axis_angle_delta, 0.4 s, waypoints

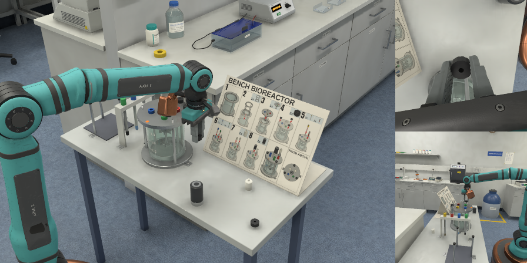R 638 34 177, 0 0 -100, -91 -42 0, 24. Camera -20 -1125 1072, 41 73 -55, 86 -51 -3

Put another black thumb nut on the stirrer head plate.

position: -2.7 8.5 5.3; rotation: -0.01 0.00 1.00 51.7; gripper: 0.0
